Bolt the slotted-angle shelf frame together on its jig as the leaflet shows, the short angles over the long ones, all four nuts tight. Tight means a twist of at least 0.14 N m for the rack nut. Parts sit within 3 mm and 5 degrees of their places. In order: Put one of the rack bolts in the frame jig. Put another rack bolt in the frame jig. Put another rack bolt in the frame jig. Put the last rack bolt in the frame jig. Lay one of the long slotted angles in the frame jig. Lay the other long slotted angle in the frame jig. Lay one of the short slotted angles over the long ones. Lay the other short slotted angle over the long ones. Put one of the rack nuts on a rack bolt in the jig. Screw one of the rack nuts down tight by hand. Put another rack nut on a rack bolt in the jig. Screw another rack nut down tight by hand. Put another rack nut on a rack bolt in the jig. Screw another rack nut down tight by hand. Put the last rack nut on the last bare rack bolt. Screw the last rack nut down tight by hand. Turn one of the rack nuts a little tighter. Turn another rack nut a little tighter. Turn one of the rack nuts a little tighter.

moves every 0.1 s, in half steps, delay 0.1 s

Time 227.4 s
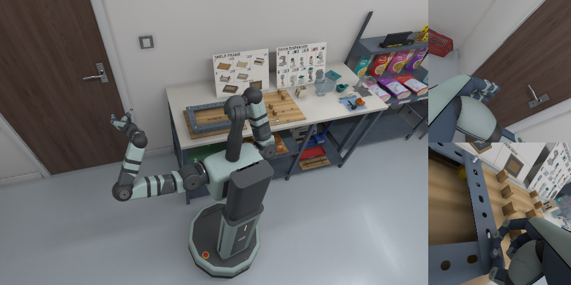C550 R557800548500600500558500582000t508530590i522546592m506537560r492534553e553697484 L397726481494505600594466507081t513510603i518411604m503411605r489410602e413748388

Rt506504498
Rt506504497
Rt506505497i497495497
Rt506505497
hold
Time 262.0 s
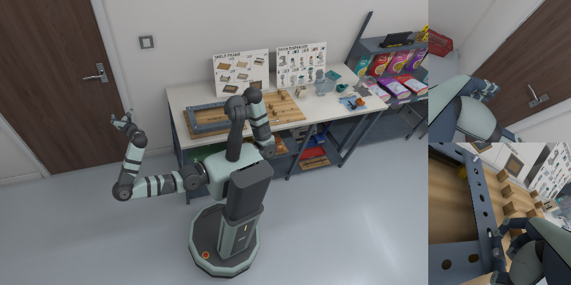C550 R557800548500600500557500582000t506529590i523546591m506537560r492534553e553697485 L397726481494505600594466507081t513510603i518411604m503411605r489410602e413748388

Rt505505499
Rt506504498
Ri496495497
Rt507504498
Rt507504498i496495497
Rt508505497
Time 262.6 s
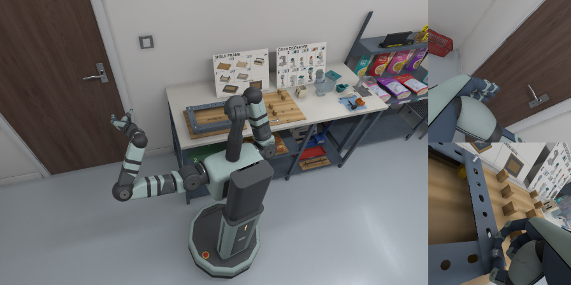C550 R557800548500600500557500582000t508529590i520547592m506537560r492534553e553697485 L397726481494505600594466507081t513510603i518411604m503411605r489410602e413748388

Ri498495497
Rt508506497
Ri499495498
Rt505499499i499502500
Rt504497499i499505500
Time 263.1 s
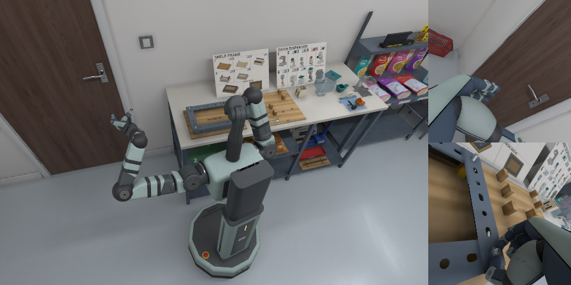C550 R558800547500600500558500582003t512527590i516548591m506537560r492534553e553697485 L397726481494505600594466507081t513510603i518411604m503411605r489410602e413748388

Rt502497499i500505500
Rt497499500i503503500
Rt492501501i507500501
Rt490502501i509497501
Rt492503500i506496501
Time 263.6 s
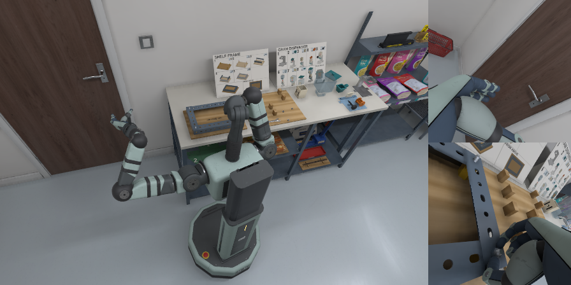C550 R557800548500600500557500582007t510525590i520551591m506537560r492534553e553697485 L397726481494505600594466507081t513510603i518411604m503411605r489410602e413748388

Rt498504499i502495499
Rt503507499i497494499
Rt505508498i495493498
Rt505505499
Rt505504499
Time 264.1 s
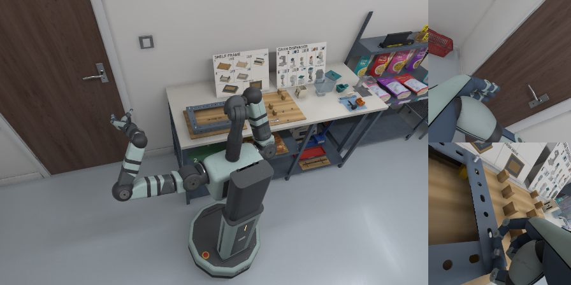C550 R557800548500600500557500582000t507529590i522546591m506537560r492534553e553697485 L397726481494505600594466507081t513510603i518411604m503411605r489410602e413748388

Rt506504498
Rt506504498i497495497
Rt507505497
Ri496495497
Rt506506497
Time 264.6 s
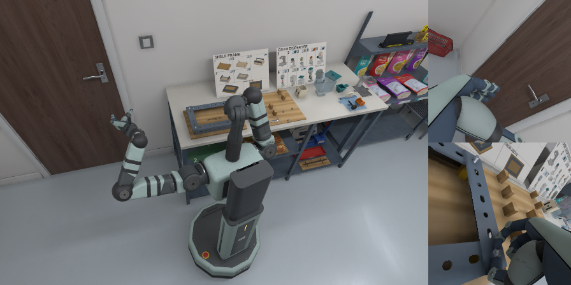C550 R557800548500600500557500582002t511527591i519547592m506537560r492534553e553697485 L397726481494505600594466507081t513510603i518411604m503411605r489410602e413748388

Rt505506497
hold
Rt502500499i500501500
Rt501498499i499504500
Ri499505500
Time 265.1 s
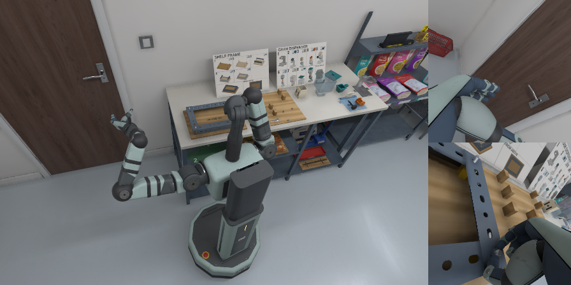C550 R557800548500600500557500582004t515526590i516548592m506537560r492534553e553697485 L397726481494505600594466507081t513510603i518411604m503411605r489410602e413748388

Rt498498499i502504500
Rt494500500i506502500
Rt491501501i509499501
Rt491502501i507497501
Rt496504500i503496500
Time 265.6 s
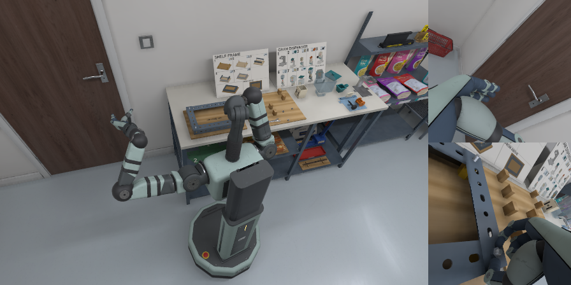C550 R557800548500600500557500582006t508525590i522551591m506537560r492534553e553697485 L397726481494505600594466507081t513510603i518411604m503411605r489410602e413748388

Rt501506499i499494499
Rt505508498i496492498
Rt506506499i496493498
hold
Ri496495497
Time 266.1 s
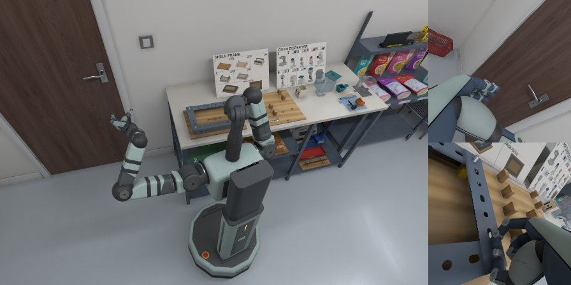C550 R557800548500600500557500582000t507529590i523546591m506537560r492534553e553697485 L397726481494505600594466507081t513510603i518411604m503411605r489410602e413748388

Rt506504498
Rt506504497i495495497
Rt507505497
Ri496495497
Rt506506497
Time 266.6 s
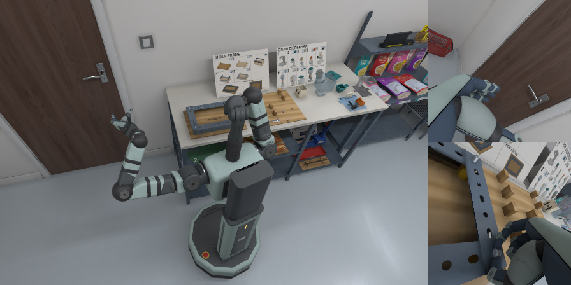C550 R557800548500600500557500582002t510527591i519547592m506537560r492534553e553697485 L397726481494505600594466507081t513510603i518411604m503411605r489410602e413748388

hold
Rt502500500i499500500
Rt501499499i499503500
Rt501498499i499505500
Rt500498499i501504500
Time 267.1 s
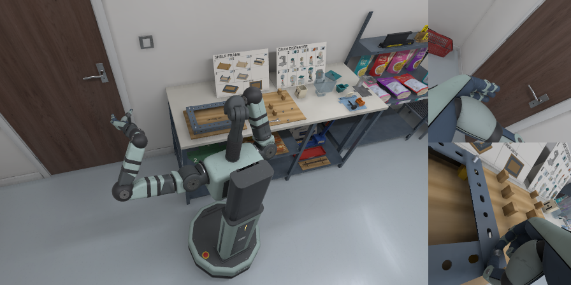C550 R557800548500600500557500582004t514526591i515549592m506537560r492534553e553697484 L397726481494505600594466507081t513510603i518411604m503411605r489410602e413748388

Rt496499500i504503501
Rt492501500i508500500
Rt490502500i508498500
Rt494503500i505497500
Rt499505500i500495500
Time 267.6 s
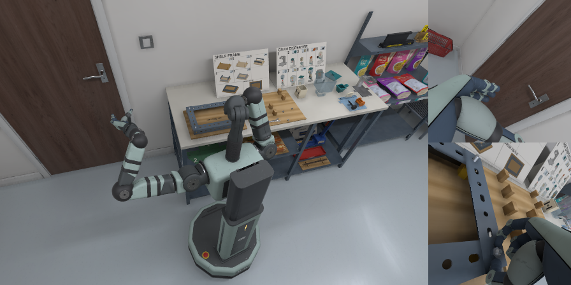C550 R557800547500600500557500582006t508525590i522551591m506537560r492534553e553697485 L397726481494505600594466507081t513510603i518411604m503411605r489410602e413748388

Rt504507499i497493499
Rt505508498i495492498
Rt505505499
hold
Rt506504498i497495497
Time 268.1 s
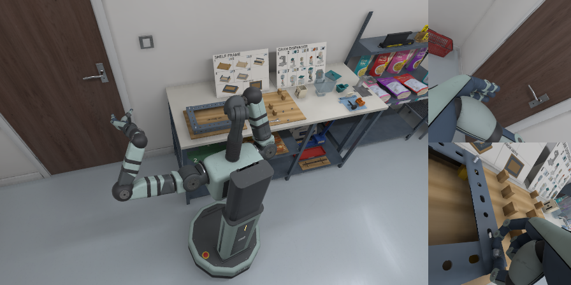C550 R557800548500600500557500582000t506529590i522547592m506537560r492534553e553697484 L397726481494505600594466507081t513510603i518411604m503411605r489410602e413748388

Rt507504498
Rt508504497i497495497
Rt508505497i497495497
Ri497494497
Rt508506497
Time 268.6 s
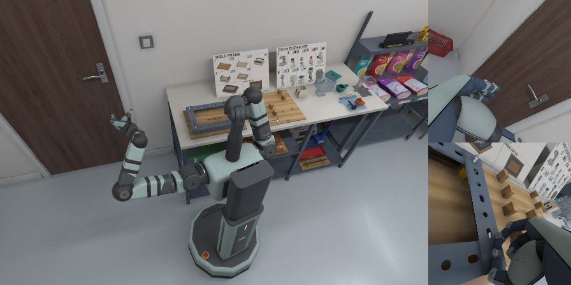C550 R557800548500600500557500582002t509528591i519548592m506537560r492534553e553697484 L397726481494505600594466507081t513510603i518411604m503411605r489410602e413748388

Ri499494497
Rt505499499i499502500
Rt504497499i498505500
hold
Rt499498500i502504500
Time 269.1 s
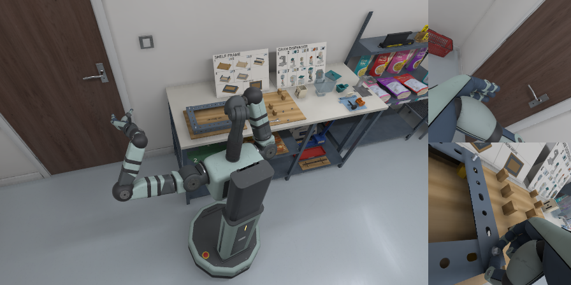C550 R557800547500600500557500582004t513526590i516549591m506537560r492534553e553697485 L397726481494505600594466507081t513510603i518411604m503411605r489410602e413748388

Rt493500500i506501500
Rt490502501i509498501
Rt492503500i507497501
Rt497504500i503495500
Rt502506499i498494499
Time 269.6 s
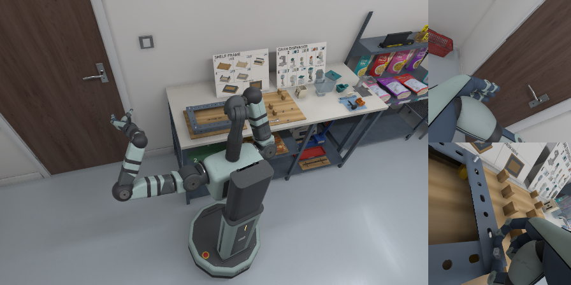C550 R557800548500600500557500582005t506526590i523550591m506537560r492534553e553697485 L397726481494505600594466507081t513510603i518411604m503411605r489410602e413748388

Rt505508498i495492498
Rt506506499
hold
Rt506504498i497495497
Rt507504498
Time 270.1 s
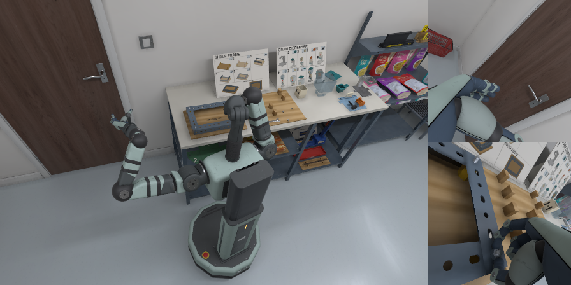C550 R557800548500600500557500582000t507529591i521546592m506537560r492534553e553697484 L397726481494505600594466507081t513510603i518411604m503411605r489410602e413748388

Ri497495497
Rt508505497i497495497
Rt508505497i496495497
Rt508506497
hold
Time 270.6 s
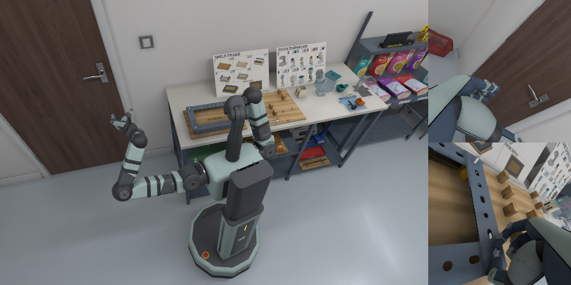C550 R557800548500600500557500582003t510527591i517548592m506537560r492534553e553697484 L397726481494505600594466507081t513510603i518411604m503411605r489410602e413748388

Rt504500499i499500499
Rt504499499i500503500
Rt503498499i499505500
R502500498t500498499i501504500
Rt495499500i505502501
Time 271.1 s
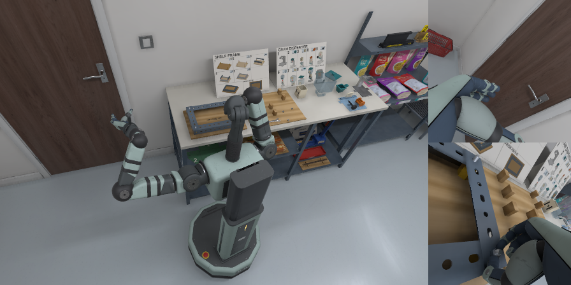C550 R557800547500600500557500582006t515525590i515550591m506537560r492534553e553697485 L397726481494505600594466507081t513510603i518411604m503411605r489410602e413748388

Rt491501500i508499500
Rt490502500i508497500
Rt494503500i504496500
Rt500506499i500494499
Rt505508499i496492499
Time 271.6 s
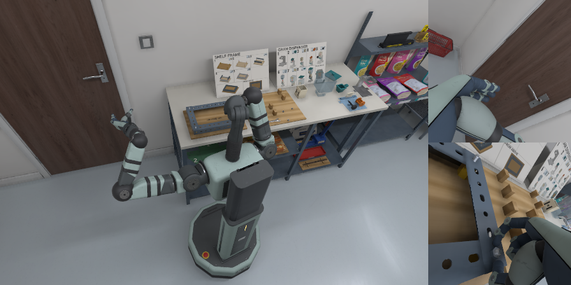C550 R557800547500600500557500582004t505526590i524549591m506537560r492534553e553697484 L397726481494505600594466507081t513510603i518411604m503411605r489410602e413748388

Rt506508498i496492498
Rt505505499i496494498
Rt505505498
Rt506504498i496495497
hold
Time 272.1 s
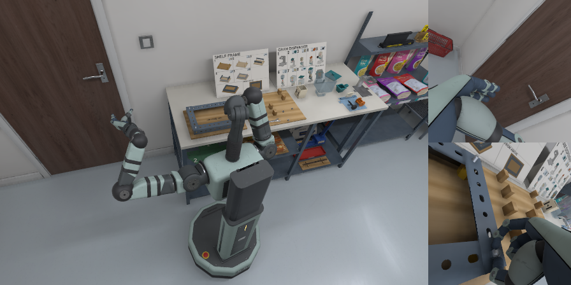C550 R557800548500600500557500582000t507529590i522546592m506537560r492534553e553697484 L397726481494505600594466507081t513510603i518411604m503411605r489410602e413748388

Rt506504498i496495497
hold
R502500498t506505497
hold
Ri499494496
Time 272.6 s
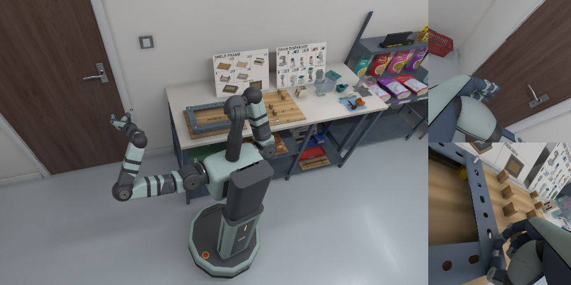C550 R557800548500600500557500582003t511527590i518548593m506537560r492534553e553697484 L397726481494505600594466507081t513510603i518411604m503411605r489410602e413748388

Rt502504498i499497497
Rt501500499i499501498
Rt501497499i501504499
Rt501497500i501504500
Ri500503500
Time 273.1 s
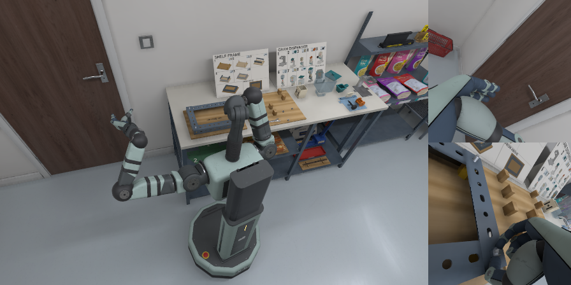C550 R557800547500600500557500582007t512525589i517551591m506537560r492534553e553697484 L397726481494505600594466507081t513510603i518411604m503411605r489410602e413748388

R502500500t502499500i499501500
Ri498500500
Rt499500500i501500500
Rt500500501i500501500m500500501r500500501
Ri498502500m500500502r500499502
Rt501500501
Rt501498500i498504500
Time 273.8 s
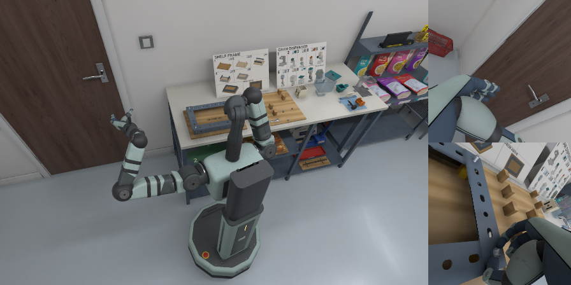C550 R557800548500600500557500582008t514524590i516554591m506537561r492534555e553697484 L397726481494505600594466507081t513510603i518411604m503411605r489410602e413748388

hold
Rt500498500i499504501
hold
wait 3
R502498498
hold
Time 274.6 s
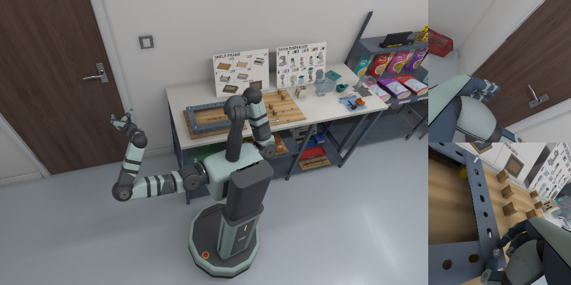C550 R557800548500600500557500582013t514522591i514557592m506537562r492533555e553697484 L397726481494505600594466507081t513510603i518411604m503411605r489410602e413748388

R502496500
Ri500499500
hold
hold
R502478498
R504458499
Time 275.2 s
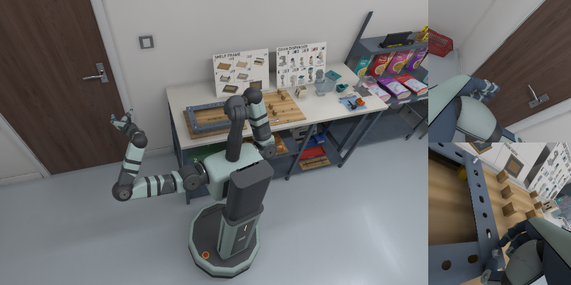C550 R557799548500600500557500582013t514522591i514557592m506537562r492533555e554696483 L397726481494505600594466507081t513510603i518411604m503411605r489410602e413748388

R514448500500496500500
R528450504500492500500
R551468512500484500500
R574488520500478502500e558488503
R594498523500470502500e540494502
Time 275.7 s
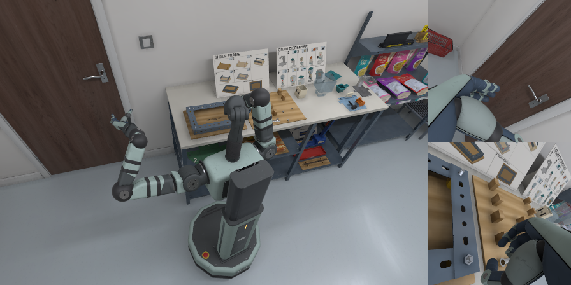C550 R562788549500600500552500585013t514522591i514557592m506537562r492533555e562693477 L397726481494505600594466507081t513510603i518411604m503411605r489410602e413748388

R606500523500466500500e532498505
R608498519502466500500e544500515
R609500517502466500500e561502522
R611500516500464500500e565508526
R613502514500464500500e562514532
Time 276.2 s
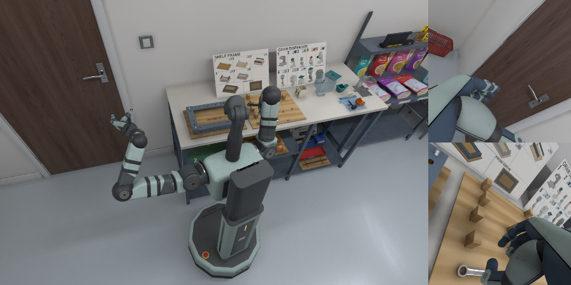C550 R589788555499600500525500597013t514522591i514557592m506537562r492533555e575692480 L397726481494505600594466507081t513510603i518411604m503411605r489410602e413748388

R612500512500464500500e559518540
R612500512502464500500e559526548
R612500512502464500500e562534554
R609500513500466500500e566544557
R601502514500468500500e566552555
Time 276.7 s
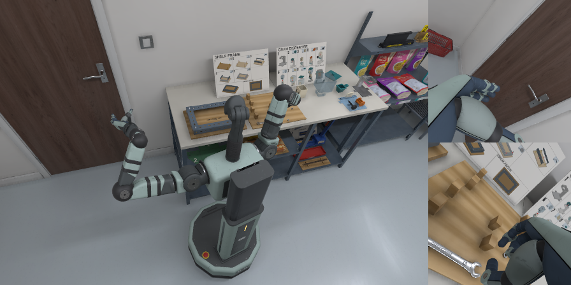C550 R619788558499600500491500600013t514522591i514557592m506537562r492533555e592698491 L397726481494505600594466507081t513510603i518411604m503411605r489410602e413748388

R591508512500470500500e567560551
R569528509500478500500e557562550
R545548507502486500500e546556540
R524554504502492500500
R508546499
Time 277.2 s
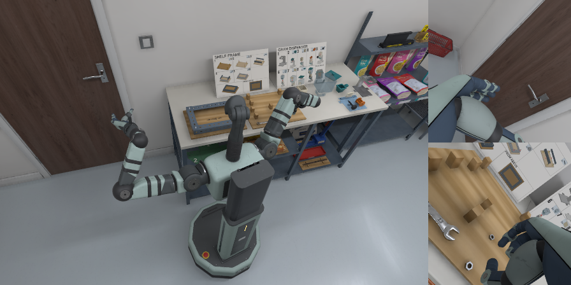C550 R640794562500600500468500595013t514522591i514557592m506537562r492533555e608713504 L398726481494505600594466507081t513510603i518411604m503411605r489410602e413748388

R498526498
hold
R498498498
hold
hold
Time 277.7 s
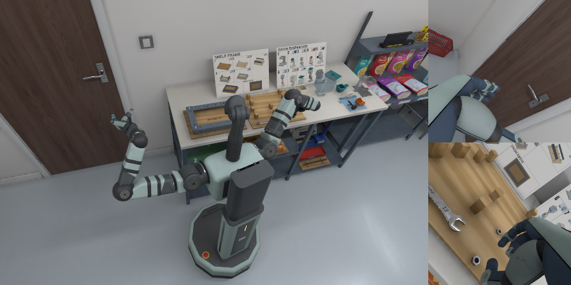C550 R641801562500600500467500594013t514522591i514557592m506537562r492533555e611716506 L397726481494505600594466507081t513510603i518411604m503411605r489410602e413748388

hold
hold
R498498498
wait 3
R502514498500502500500
R504532501502506500500
